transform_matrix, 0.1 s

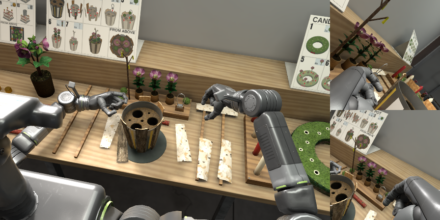R 437 -340 1177, 5 39 -92, 95 28 16, 26, tips 15 18 124, 15 76 125, 6 43 74, -10 40 66, -21 39 60. L 539 -28 1001, -43 -90 -5, -90 43 -3, 31, tips 16 -15 109, 16 -79 110, 6 -43 74, -10 -40 66, -22 -39 59. Base. Camera -176 -280 1796, 68 8 -73, 17 -98 6
right matrix: -0.318 0.947 0.045 0.437 0.878 0.276 0.391 -0.340 0.358 0.164 -0.919 1.177; gripper: 0.026; thumb: 0.015 0.018 0.124; index: 0.015 0.076 0.125; middle: 0.006 0.043 0.074; ring: -0.010 0.040 0.066; little: -0.021 0.039 0.060
left matrix: -0.048 -0.903 -0.427 0.539 -0.029 0.429 -0.903 -0.028 0.998 -0.031 -0.047 1.001; gripper: 0.031; thumb: 0.016 -0.015 0.109; index: 0.016 -0.079 0.110; middle: 0.006 -0.043 0.074; ring: -0.010 -0.040 0.066; little: -0.022 -0.039 0.059
base: 0.000 0.000 0.000

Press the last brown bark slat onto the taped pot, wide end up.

right matrix: -0.318 0.947 0.045 0.437 0.878 0.277 0.391 -0.340 0.358 0.164 -0.919 1.177; thumb: 0.015 0.019 0.124; index: 0.015 0.075 0.125; ring: -0.010 0.041 0.065
left matrix: -0.164 -0.880 -0.445 0.525 -0.123 0.466 -0.876 -0.014 0.979 -0.089 -0.184 0.987; gripper: 0.033; thumb: 0.015 -0.014 0.110; index: 0.015 -0.081 0.111; middle: 0.006 -0.043 0.073; little: -0.021 -0.039 0.059
